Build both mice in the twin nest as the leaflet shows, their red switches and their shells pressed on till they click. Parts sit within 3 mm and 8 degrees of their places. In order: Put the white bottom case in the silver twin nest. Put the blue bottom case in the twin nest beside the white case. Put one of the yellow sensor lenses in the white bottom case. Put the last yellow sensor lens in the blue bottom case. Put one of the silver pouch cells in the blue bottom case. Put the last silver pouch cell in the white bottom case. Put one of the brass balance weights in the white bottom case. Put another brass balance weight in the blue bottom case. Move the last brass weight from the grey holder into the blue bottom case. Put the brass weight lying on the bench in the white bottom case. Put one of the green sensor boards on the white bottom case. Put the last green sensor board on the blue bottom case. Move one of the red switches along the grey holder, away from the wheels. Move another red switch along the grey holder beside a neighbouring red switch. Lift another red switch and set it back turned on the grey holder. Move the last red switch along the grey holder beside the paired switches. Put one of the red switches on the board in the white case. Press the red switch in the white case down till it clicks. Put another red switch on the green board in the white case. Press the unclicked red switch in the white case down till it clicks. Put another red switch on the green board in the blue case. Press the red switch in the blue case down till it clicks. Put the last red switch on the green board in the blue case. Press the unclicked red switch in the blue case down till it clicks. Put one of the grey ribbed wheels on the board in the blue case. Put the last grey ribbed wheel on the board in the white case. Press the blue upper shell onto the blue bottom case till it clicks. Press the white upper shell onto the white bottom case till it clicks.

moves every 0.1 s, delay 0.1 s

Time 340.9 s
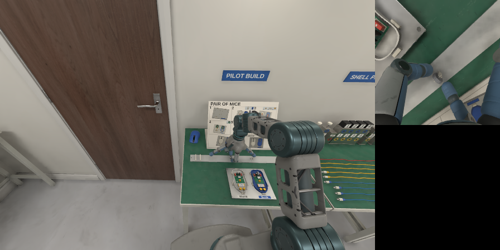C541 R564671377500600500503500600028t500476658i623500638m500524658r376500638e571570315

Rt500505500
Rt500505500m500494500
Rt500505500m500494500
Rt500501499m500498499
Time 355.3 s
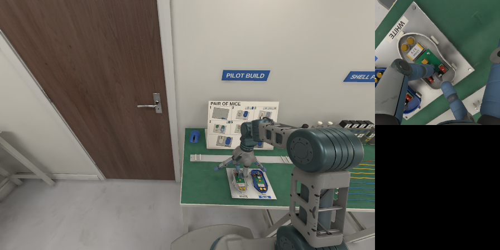C541 R567666350500599486501514599026t500478657i624500638m500522658r376500639e573562299

hold
hold
hold
hold
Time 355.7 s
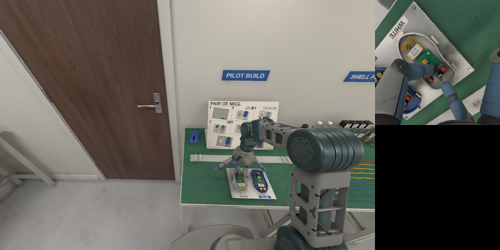C541 R567666350500599486501514599026t500478657i624500638m500522658r376500639e573562299

hold
hold
hold
hold
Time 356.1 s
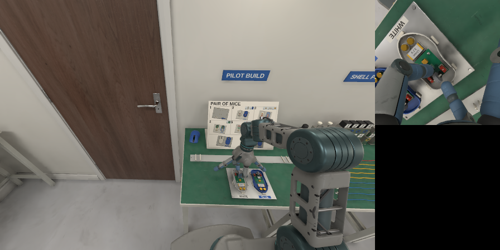C541 R567666350500599486501514599026t500478657i624500638m500522658r376500639e573562299

hold
hold
hold
hold
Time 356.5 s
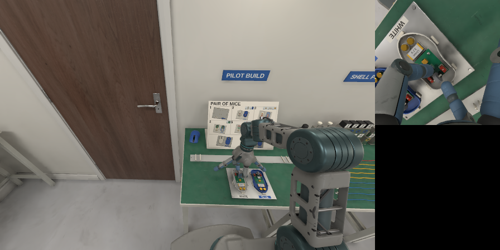C541 R567666350500599486501514599026t500478657i624500638m500522658r376500639e573562299

hold
R499489500
R496477501500498500500
R486473504501494501500
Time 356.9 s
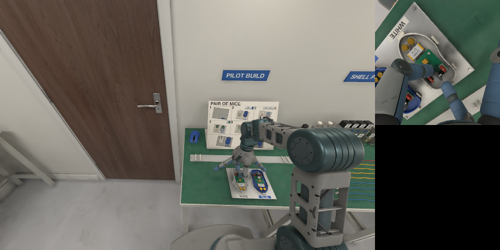C541 R567665350500599486501514599026t500478657i624500638m500522658r376500639e573561298

R474476508502489501500t500494500m500506499e492497496
R461484513502483502500t500482500m500518499e488502503
R452492515502478502500t500478500m500522499
R448498517503476502500t500484500m500517500
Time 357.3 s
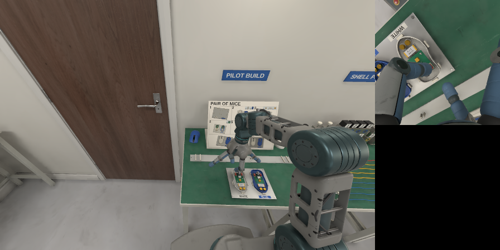C541 R556654353500599489485511598038t500471657i624500638m500528657r376500638e570560297

R447500517503476503500
R447500516503476503500
R448500516503476502500
R448500516504477501500
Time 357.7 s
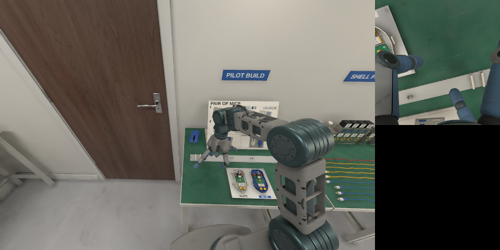C541 R534654361500600492451507587071t500455657i624500638m500544657r376500638e561561305

R448500517504477501500
R450500521503477502500e474513521
R455501527503478501500
R468500537503482501500
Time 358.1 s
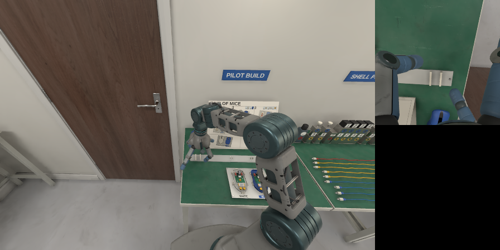C541 R512654369500600497424502565071t500455657i624500638m500545657r376500638e550565314

R482500547502488500500
R499500553501494500500
R509501554
R514501554
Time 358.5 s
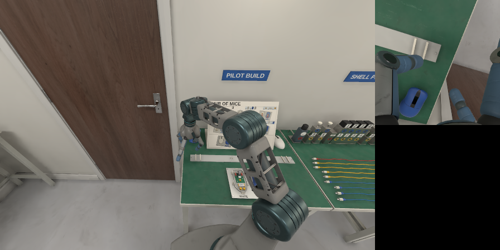C541 R503654387500600499412501548071t500455657i624500638m500545657r376500638e541573329

R514501552
R512503545e495522530
R509505535e495519524
R507509524e497516516
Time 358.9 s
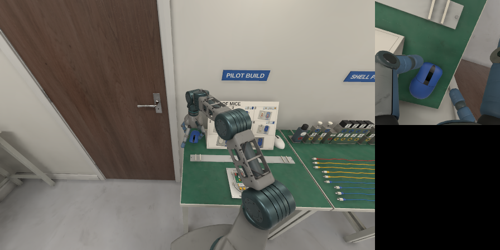C541 R508654409500600499412501548071t500455657i624500638m500545657r376500638e538581344

R504512514
R502509506
hold
hold
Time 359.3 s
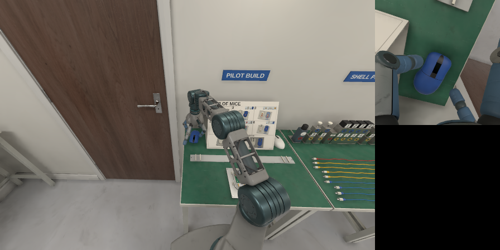C541 R510659416500600499412501548071t500455657i624500638m500545657r376500638e537587350

hold
hold
hold
hold
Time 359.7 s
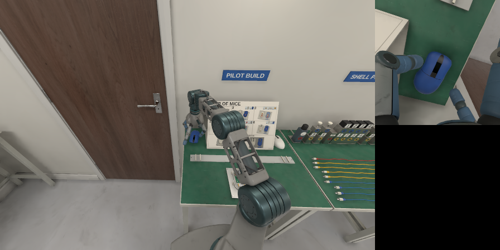C541 R510659416500600500412500548071t500455657i624500638m500545657r376500638e537587350

hold
hold
hold
hold
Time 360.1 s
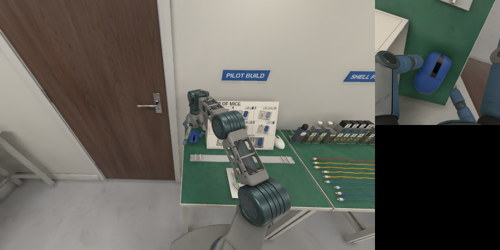C541 R510659416500600500412500548071t500455657i624500638m500545657r376500638e537587350

hold
hold
hold
R500510500
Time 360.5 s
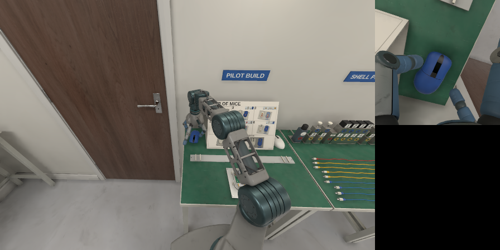C541 R510659416500600500412500548071t500455657i624500638m500545657r376500638e537587350

R499521499
R499527499
R500525499
R500520499
